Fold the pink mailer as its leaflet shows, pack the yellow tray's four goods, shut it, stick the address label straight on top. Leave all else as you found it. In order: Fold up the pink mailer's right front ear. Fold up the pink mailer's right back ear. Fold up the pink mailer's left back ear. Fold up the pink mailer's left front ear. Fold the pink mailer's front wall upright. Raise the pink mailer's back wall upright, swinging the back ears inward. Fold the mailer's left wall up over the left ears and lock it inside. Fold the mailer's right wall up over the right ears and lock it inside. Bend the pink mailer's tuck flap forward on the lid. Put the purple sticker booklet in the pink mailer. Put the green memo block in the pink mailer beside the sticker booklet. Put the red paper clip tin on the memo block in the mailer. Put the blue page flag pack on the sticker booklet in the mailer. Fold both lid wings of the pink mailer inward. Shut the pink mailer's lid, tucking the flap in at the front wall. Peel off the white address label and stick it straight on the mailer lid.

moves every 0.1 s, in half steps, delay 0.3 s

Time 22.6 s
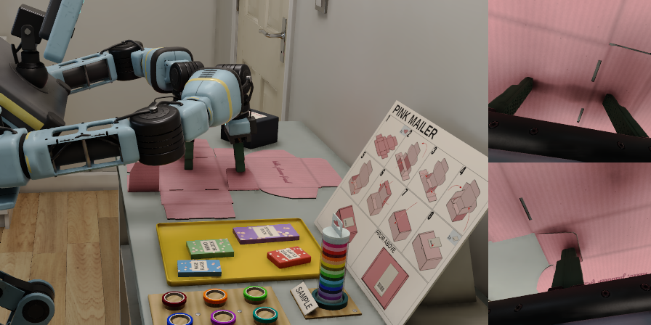C520 R499648644513599502484500599000e459606575 L466652673501600499483501599110e420603736

R503466498
R505446486
R506440472
R510444457 L500508503
R511452449 L500494503
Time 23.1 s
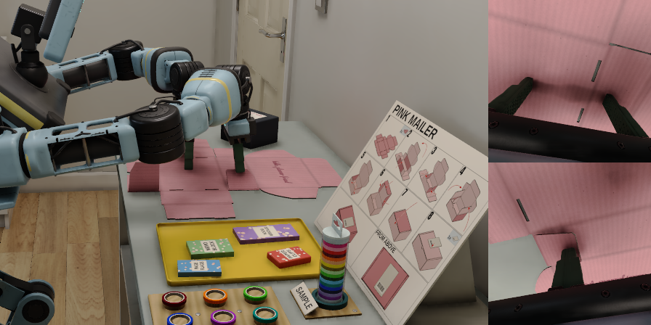C520 R499643643513599502484500599000e459603574 L466652673501600499483501599110e420603736

R509466450 L500482503501502502500
R505478458 L500472503
R503490475 L500480500
hold
hold
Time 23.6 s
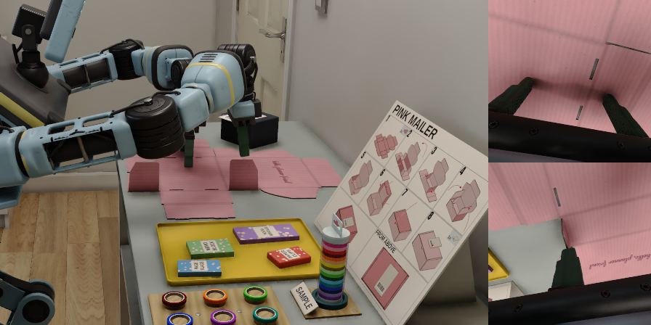C520 R502631631514599503484500599000e459598565 L465648674500600500484500599110e419602736

L501500502
hold
hold
hold
hold
hold
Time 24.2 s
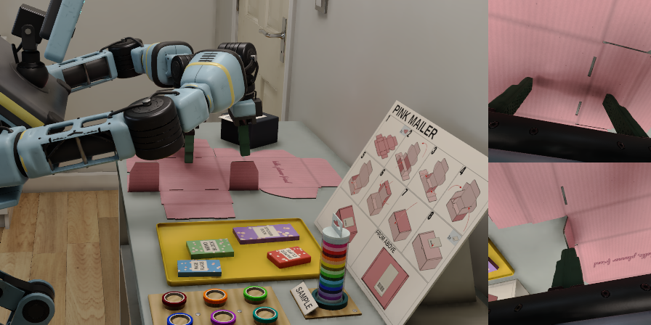C520 R502631630513599502484500599000e459598564 L466647674500600500484500599110e420601736

R490502503502478499540 L503500510500500497460
R481502505503454498500e500500477 L507498522501500494460e490492513
R475500507503440498500 L514496537501500492460
R472500507504434499500 L519494546501500489460
R472502507504432499500 L522494554503500488460
R472500507506432498500 L524492557505500486460
R471500508504432499500 L523492558502500486460
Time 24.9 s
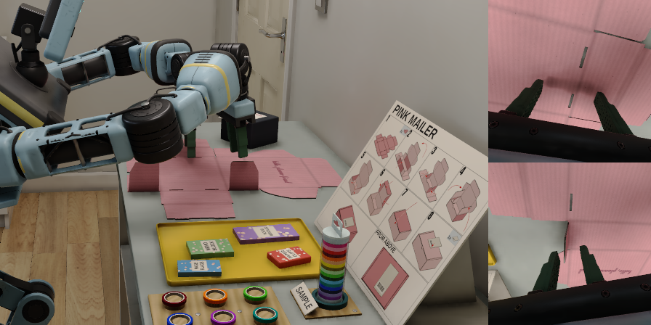C520 R496631631513599511446498584040e459600559 L468647681506600501484500599066e416600740

R471500508504432499500e499508483 L523492558502500486463
R471500508504432499500 L526494559503500488500
R470502503504434499500 L530496555503500488500
R470508503504434499500 L538498549e492502509
R471516505506436498500 L543504542500500497500e502498499
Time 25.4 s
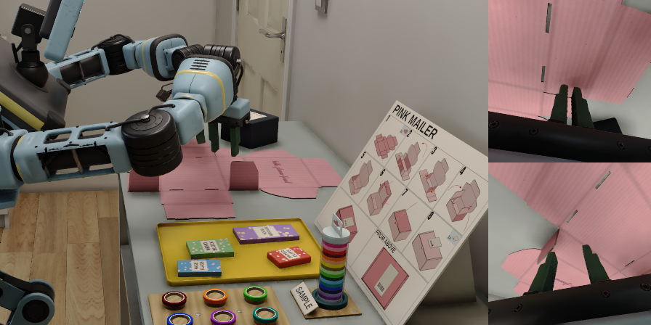C520 R489630633506597522406498534040e459603554 L475645697519598503484500599000e409602748

R478548504503450498500 L535518528
R486578501502470499500 L521532517
R493586501500486500500 L509534508
R499574498e500534487 L501528502
R500556500 L499520498
